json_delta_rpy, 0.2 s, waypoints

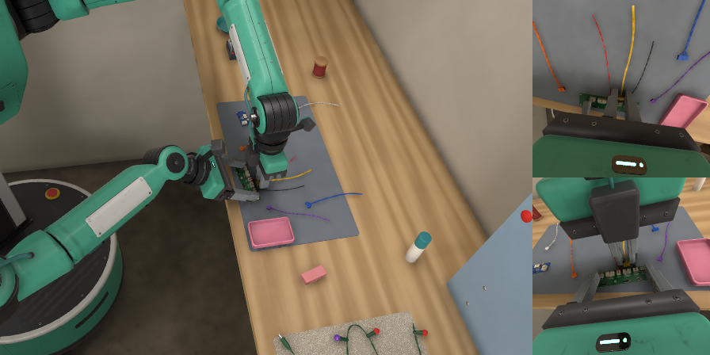R 613 292 16, 52 66 -54, 78 -62 0, 85. L 644 313 19, -1 -1 -100, 79 -62 0, 13. Camera 921 -278 870, -25 56 -79, 84 53 10

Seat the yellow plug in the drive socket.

{"right": {"position": {"x": 1.0, "y": -0.3, "z": -9.1}, "rotation": {"roll": -0.7, "pitch": 0.7, "yaw": -0.2}}, "left": {"position": {"x": -0.6, "y": -0.8, "z": -0.9}, "rotation": {"roll": -0.1, "pitch": 0.1, "yaw": 0.0}, "grip": 0.08}}
